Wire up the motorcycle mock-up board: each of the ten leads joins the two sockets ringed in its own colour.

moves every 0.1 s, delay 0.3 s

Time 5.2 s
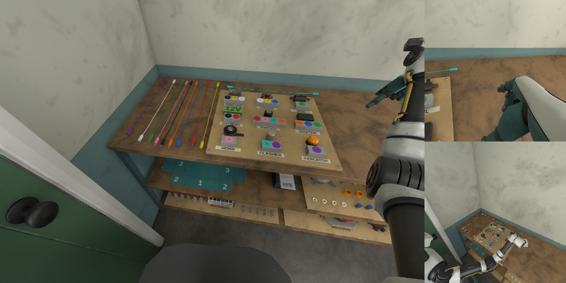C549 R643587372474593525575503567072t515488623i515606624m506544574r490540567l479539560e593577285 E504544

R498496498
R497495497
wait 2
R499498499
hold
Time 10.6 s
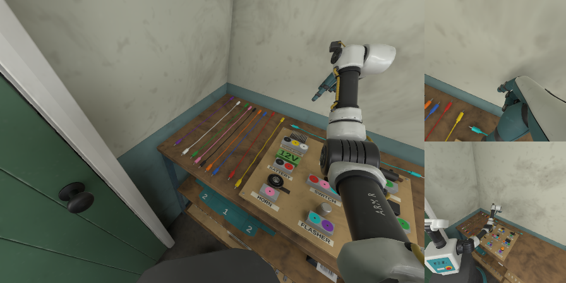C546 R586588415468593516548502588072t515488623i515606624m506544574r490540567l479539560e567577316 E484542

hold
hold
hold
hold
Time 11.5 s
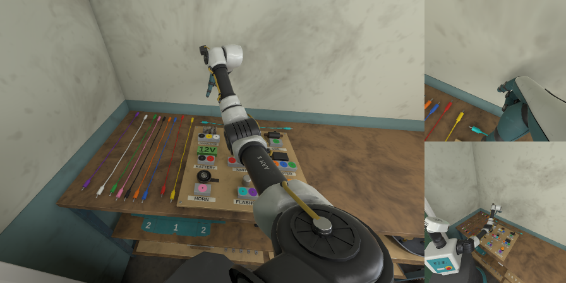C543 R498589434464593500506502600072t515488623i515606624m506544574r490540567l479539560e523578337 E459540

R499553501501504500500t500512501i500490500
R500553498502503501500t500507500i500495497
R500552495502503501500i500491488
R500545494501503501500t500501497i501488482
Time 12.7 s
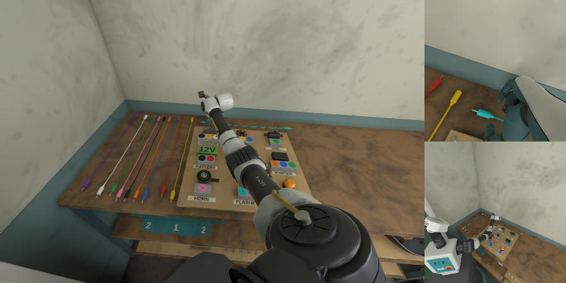C543 R497632434463593506515500599023t516518607i517570608m506544574r490540567l479539560e526598328 E459540

Rt500501500m500500501
Rm500500501l500500501
R496500500500498500500t501506498i501493497m500500499l500501499
R493503502500495500500t501501500i500500499m500500499l500501500
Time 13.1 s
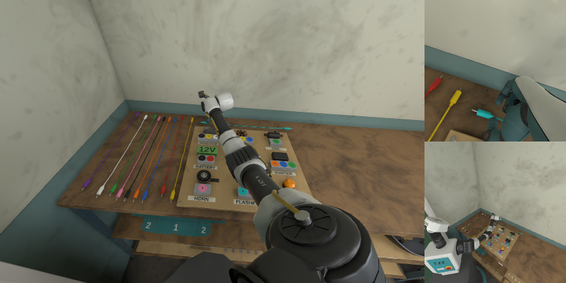C543 R497632434463593506515500599016t517524606i518565607m507544574r490540566l479539559e526598328 E459540

R490504503500494500500i500502501m499500500
R491505502500494500500t500499501m500500501
R494507500
R498510499
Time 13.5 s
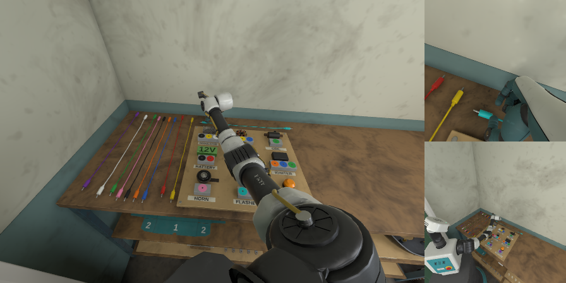C543 R495634435463593504511500599011t518528606i518564606m506543574r490540566l478539559e523595329 E459540

R500508498
R500504498
R501503500
R500502502
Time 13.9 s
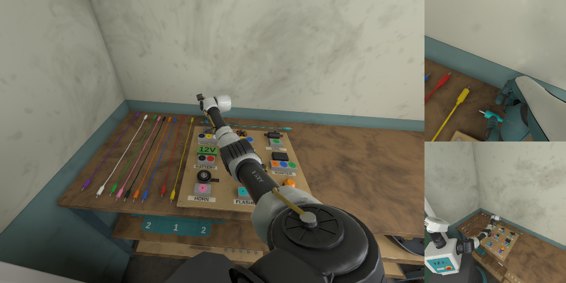C543 R493638436462593502506500600013t517528606i518567608m506543574r490540566l478540559e521593330 E459540

R500500503
R500499503
R501500500
R500503496
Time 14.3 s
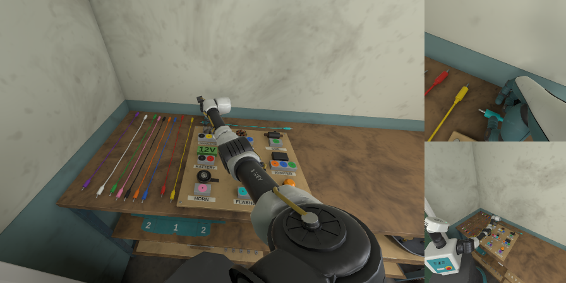C543 R493640438462593502507500600013t517527606i518567608m506543574r490540566l478540559e519589332 E459540

R500503495
hold
hold
hold
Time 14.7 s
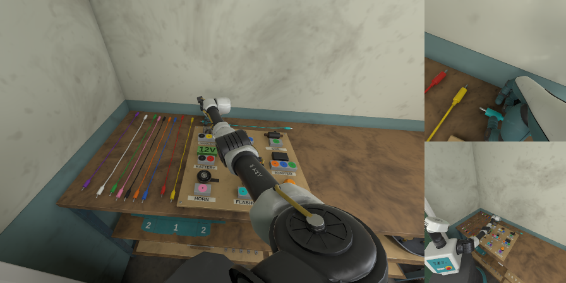C543 R493642438462593502506500600013t517527606i518567608m506543574r490540566l478540559e517587333 E459540

hold
R500497496
hold
R501497496
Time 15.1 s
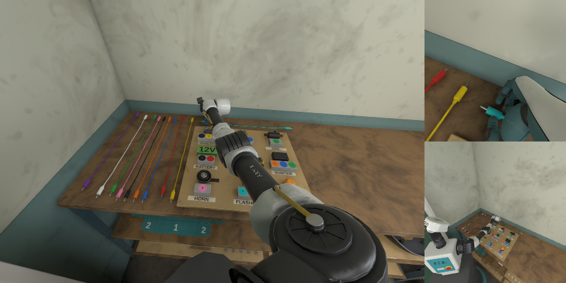C543 R493642438462593502507500600013t517527606i518567608m506543574r490540566l478540559e517587333 E459540

hold
hold
hold
Rt500504500i500496500
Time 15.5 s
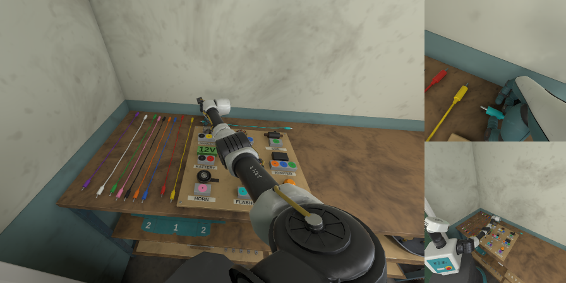C543 R493642438462593502507500600013t517527606i518567608m506543574r490540566l478540559e518589332 E459540

Rt500505500i500495500
Ri500495500
Ri501495500
Rt500501500i501495500
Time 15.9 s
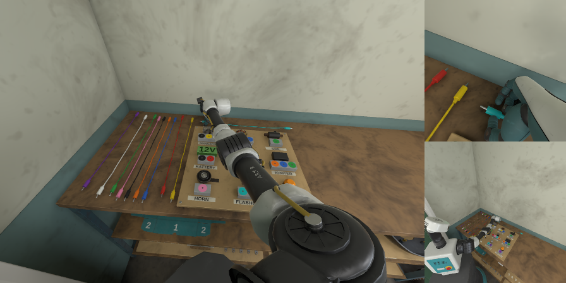C543 R493642438462593502507500600007t517531606i518563608m506543574r490540566l478540559e518589332 E459540

Rt500502500i501494500
Rt500503500i500494500
Rt500501499i500498499
Rt501506496i501494495m500500498r500500498l501500498
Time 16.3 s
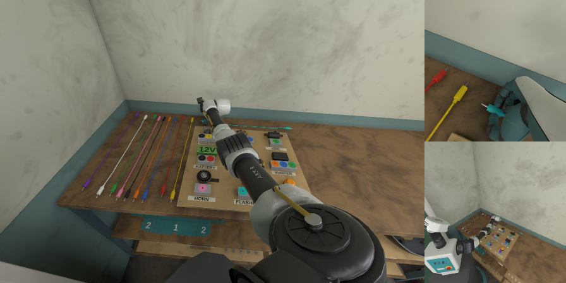C543 R493642438462593502507500600003t517533607i519558609m506543574r490540566l478540559e518589332 E459540

Rt502511493i503489492m500500497r500500497
Rt502513493i503488492m500500497r500500497l501500497
R500493497i500487492m500500497r500500497
R500487497t502513494m500500497r500500497l500500498
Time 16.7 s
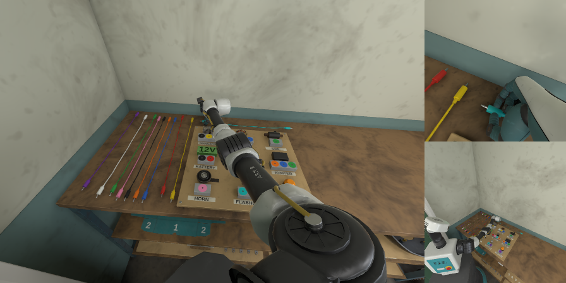C543 R493642438462593502507500600001t518534605i521556608m507543573r490540564l479540558e518589332 E459540

R500477497i502487493m500500497r500500497l500500498
R500468497m500500497r500500497l500500498
R499456500500499498500
R498447502500499496500t502513493m500500497r500501498l500501498
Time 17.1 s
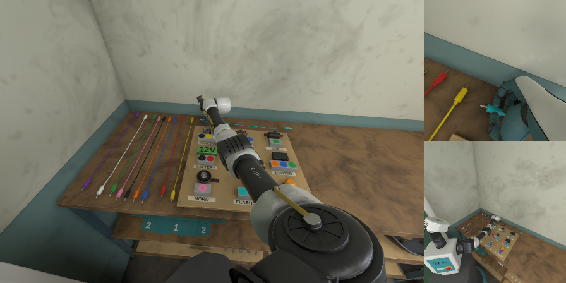C543 R493638438462593502507500600000t517535606i521556608m507544569r490540560l479540555e519590331 E459540

R496441503501500495500
R496441501502500495500m500500497r500501498l500501498
R498440500502500496500
R501442499502501496500
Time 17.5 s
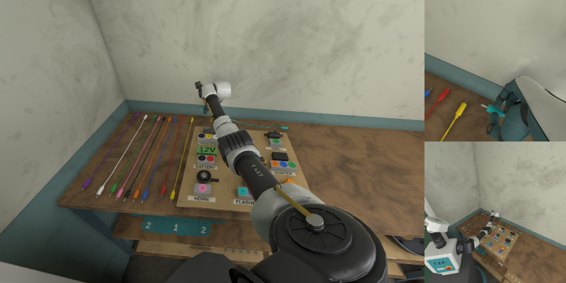C543 R492618439467594503506499600000t517535606i519556608m507544565r490540558l478541553e518584334 E459540

R503441499503502496500m500501499r499502499l500501499
R504441498503502496500
R506441498504502497500
R509442497505502497500
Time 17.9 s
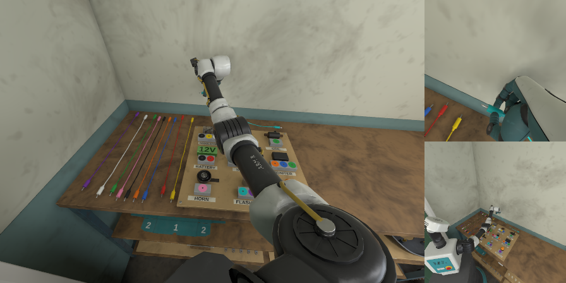C543 R493594440473596506507495600000t517535606i519556608m507544563r490541556l478541551e514574336 E459540

R511443497506503497500
R512442496506503497500
R513443495506503498500
R515444494506503498500
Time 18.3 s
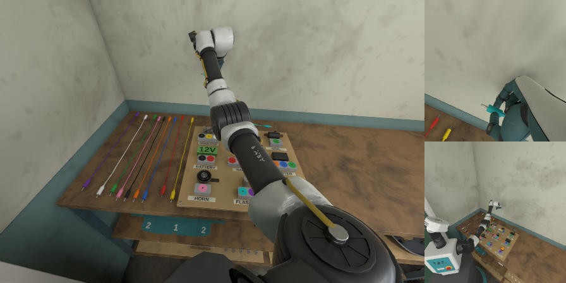C543 R496569440477596514511488599001t517535606i519556608m507545563r490542556l478542551e512562338 E459540

R516444493507504498500
R515445492507504498500
R516445491507503498500
R517445489507503499500
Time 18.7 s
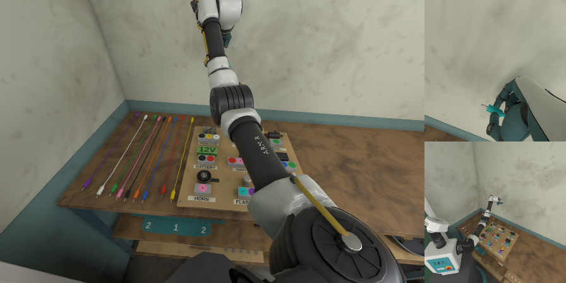C543 R504543439482595525516477596001t517535606i519556608m507545563r490542556l478542551e511550338 E459540

R517446487507504499500
R517446486507504498500
R517446484508504498500
R518447483508503499500
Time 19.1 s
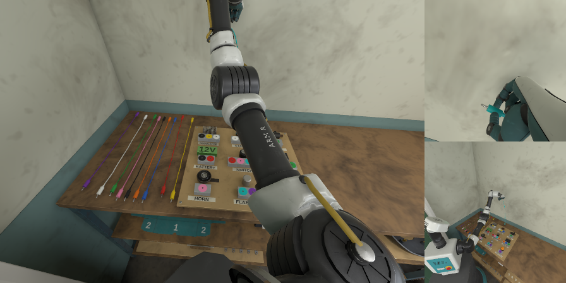C543 R510523436485593534519469593001t517535606i519556608m507545563r490542556l478542551e511538337 E459540

R518449482508503499500
R519450481508504499500
R513464486
R505485493502501500500
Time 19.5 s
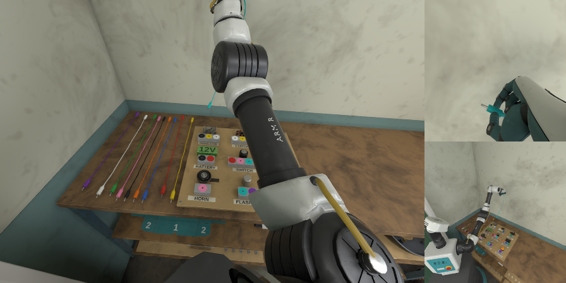C543 R518501431488589545523458588001t517535606i519556608m507545563r490542556l478542551e512527334 E459540

hold
R499500499
hold
hold
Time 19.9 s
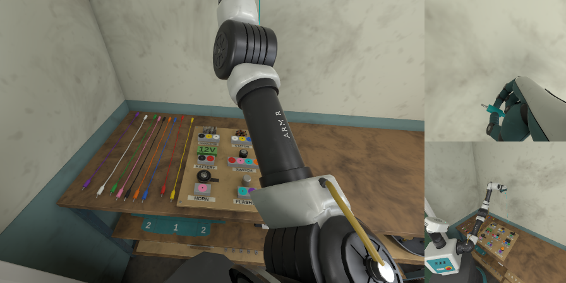C543 R521492428490586549525454585001t517535606i519556608m507545563r490542556l478542551e513522332 E459540

B498500498
B489498491
B475495479
B461493467
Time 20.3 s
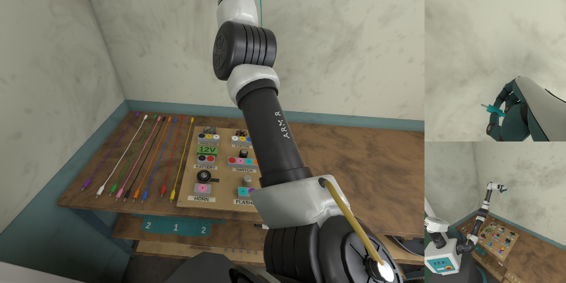C543 R521492428490586549525454585001t517535606i519556608m507545563r490542556l478542551e513522332 E459540

B451491458
B445490454
B442490451
B446491454
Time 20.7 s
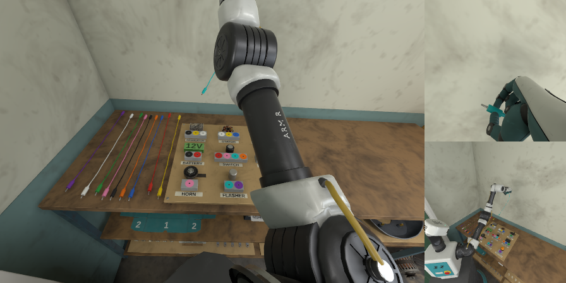C543 R523492427490586550525454585001t517535606i519556608m507545563r490542556l478542551e515523331 E459540

B454493460
B465494469
B478496480
hold
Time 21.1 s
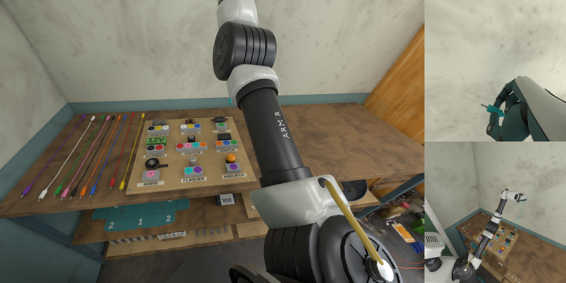C543 R521492427489586550526454585001t518535606i519556608m507545563r490542556l478542551e510522333 E459540

hold
hold
hold
hold
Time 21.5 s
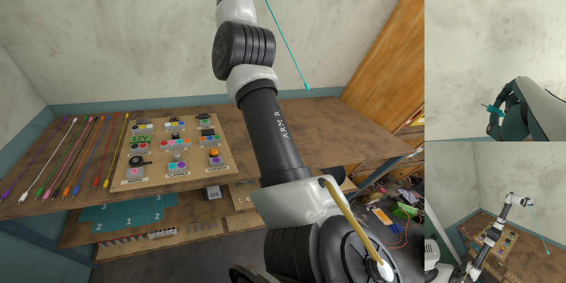C543 R520493428490586549525454585001t518535606i519556608m507545563r490542556l478542551e512522332 E459540

hold
hold
hold
hold
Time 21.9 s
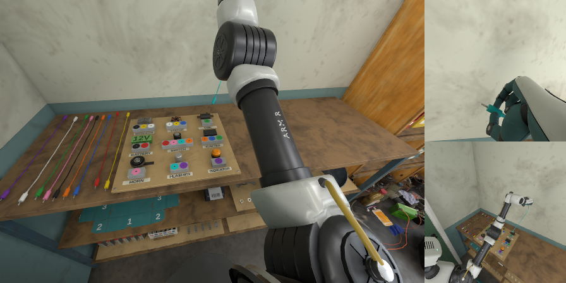C543 R522492427490586549525454585001t518535606i519556608m507545563r490542556l478542551e513522332 E459540

hold
hold
E507498
E529492
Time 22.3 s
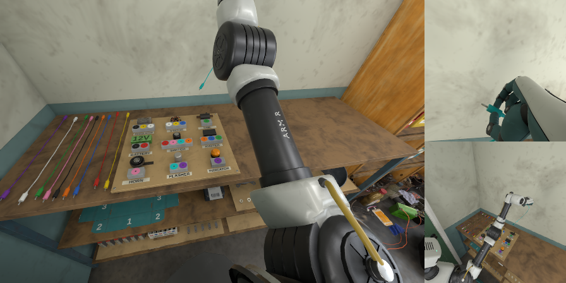C543 R521492428490586549525454585001t518535606i519556608m507545563r490542556l478542551e513522332 E459540

E559485
E582479
E587478
E568483
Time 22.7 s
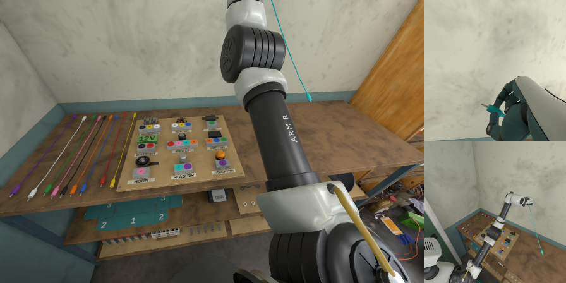C542 R542493424495586550534454582001t518535606i519556608m507545563r490542556l478542551e523523330 E465539

hold
hold
hold
hold
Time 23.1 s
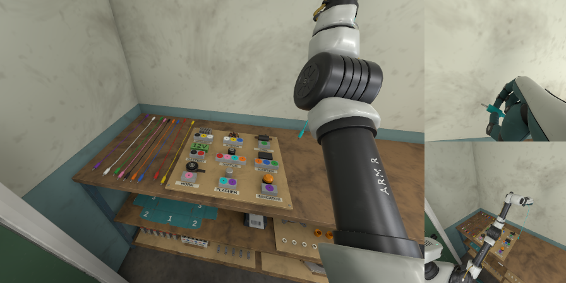C538 R600494400511586549558454568001t518535606i519556608m507545563r490542556l478542551e554524316 E483534

hold
hold
hold
hold
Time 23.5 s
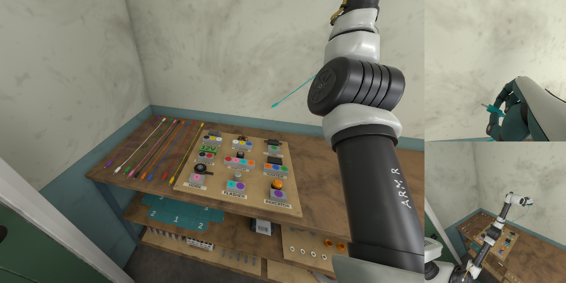C537 R603494398512586549559454567001t518535606i519556608m507545563r490542556l478542551e555524315 E484534

hold
Rt502513494i503487491r500501500
hold
hold
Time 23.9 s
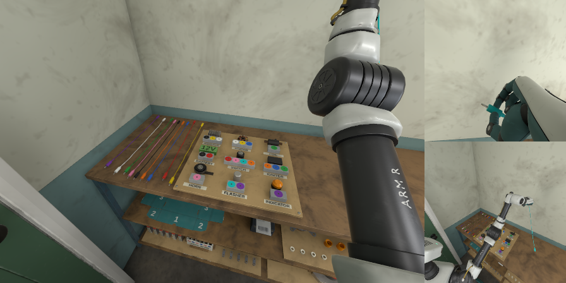C537 R603494398512586549559454567001t518535606i519556608m507545563r490543556l478542551e555524315 E484534

R500501497499500500500
R507518495494501497500
R516536492489503495500
R520546490487504494500
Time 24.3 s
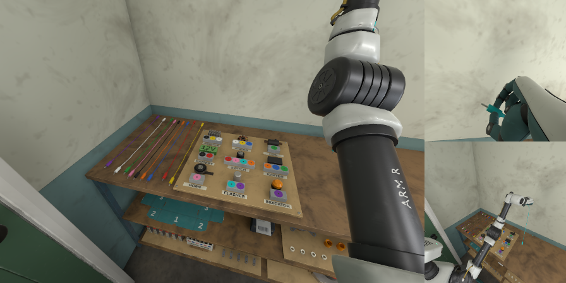C537 R603495398512587549559455567001t518535606i519556608m507545563r490543556l478542551e555525315 E484534

R519547487486503494500
R518546485486503494500
R517545483485503494500
R516545482485503493500
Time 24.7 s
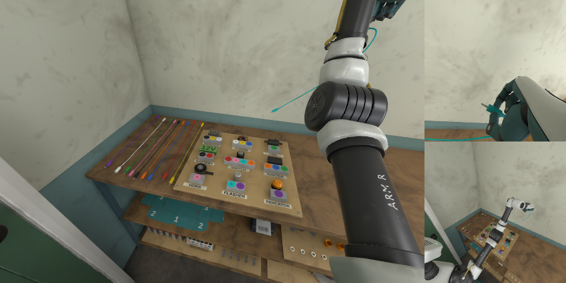C537 R612516393522593529558463572001t518535606i519556608m507545563r490543556l478542551e560539318 E484534

R516545481485503493500
R515546481485503493500
R514546479484502493500
R513544478484502493500
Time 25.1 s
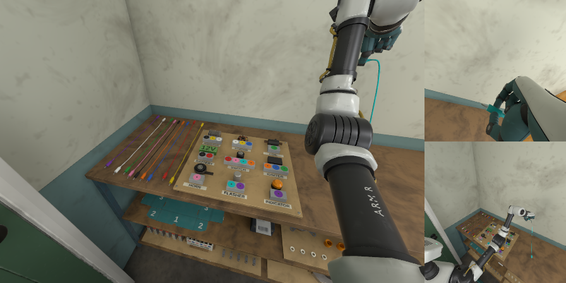C537 R619534386531594511559472576001t518535606i519556608m507545563r490543556l478542551e566555319 E484534

R512544476483502493500
R510544476483501492500
R508544476483501492500
R506544475483500492500
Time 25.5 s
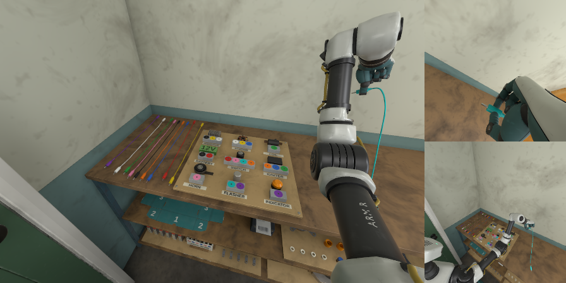C537 R626554377541590488559484580001t518535606i519556608m507545563r490543556l478542551e573572314 E484534

R504541476483499492500
R500540478483498492500
R494540481484496492500
R484538487486492493500
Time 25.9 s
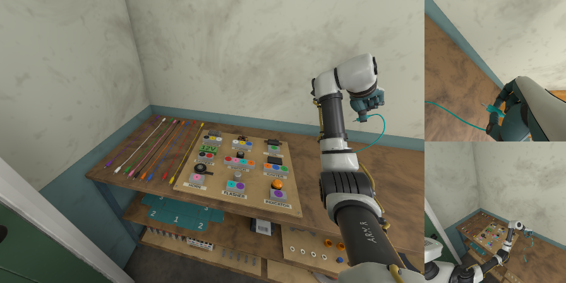C537 R629573366552579466557497582001t518535606i519556608m507545563r490543556l478542551e581587305 E484534

R474536495489488494500
R463529505493485496500
R455523512497483498500
R452516517500482499500
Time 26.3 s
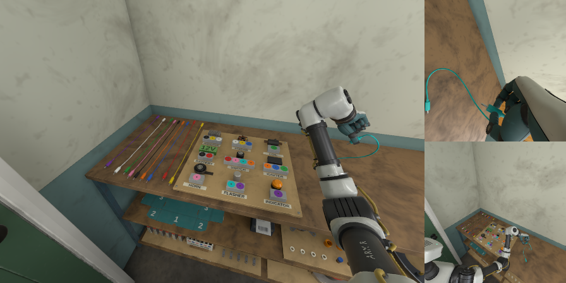C537 R624589361564564458548509587001t518535606i519556608m507545563r490543556l478542551e582600297 E484534

R451512518502482500500
R450510518503483501500
R451508517503484502500t500513494i503486491
R451508516503484502500
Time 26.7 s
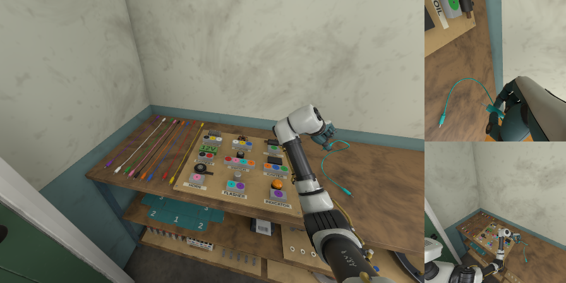C537 R602598369575562478521509597001t519535606i519556608m507545563r490543556l478542551e570611295 E484534

R450507516504484502500
R449508515504484502500
R449508513503484502500
R449510511503484502500
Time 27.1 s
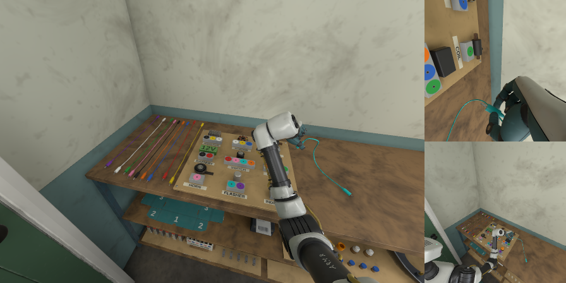C537 R584602377576565497500505600001t518534606i519556608m507545563r490543556l478542551e555617295 E484534

R450511510503485502500
R450514509503485502500
R451515507503485502500
R454516505503486501500
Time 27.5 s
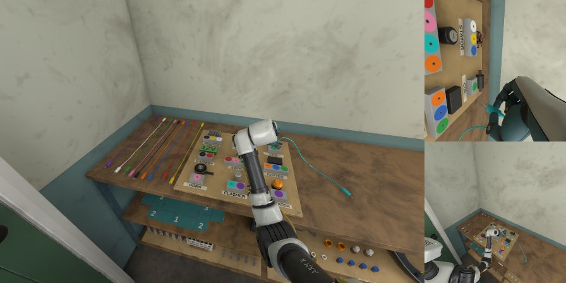C537 R562607383573566517477501597001t518534606i519556608m507545563r490543556l478542551e540622292 E484534

R461517503502488501500
R476521501501493501500
R491524500
R500521499
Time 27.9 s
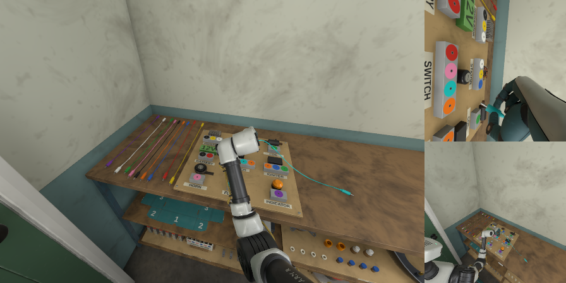C537 R542616387566567534457497590001t518534606i519556608m507545563r490543556l478542551e528625285 E484534

R501514499
R500506499
hold
hold
